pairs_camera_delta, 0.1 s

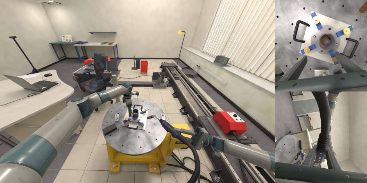R 223 249 553, -97 -22 5, 20 -94 -29, 34. L -83 181 866, 0 81 59, 27 56 -78, 111. Base. Head 0 35. Camera 750, 0 -81 -58

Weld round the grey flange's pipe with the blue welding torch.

R: position x=-1 y=-2 z=-1 rotation rx=-0.6 ry=-0.4 rz=+0.8 grip=-10 | L: position x=-1 y=-25 z=-19 rotation rx=-0.2 ry=-0.2 rz=-0.5 | base forward=+0 left=+0 turn_left=+0.0
